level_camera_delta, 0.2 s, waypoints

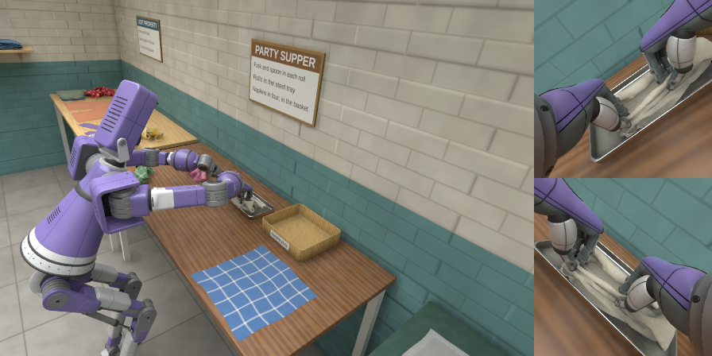R -62 904 1456, -1 99 13, 58 -10 81, 0, tips 16 37 125, 22 51 126, 3 47 125, -12 48 121. L -140 907 1538, 12 99 -3, -86 9 -50, 0, tips 16 -39 125, 22 -52 126, 4 -50 126, -12 -47 122. Base. Camera 937, 3 46 89, 100 -7 0

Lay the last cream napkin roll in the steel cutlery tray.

R500502500t500516494i498489496m501498499r500498499 L500500500500500500500t501487496i498510497m500502499r500499500 B500500500
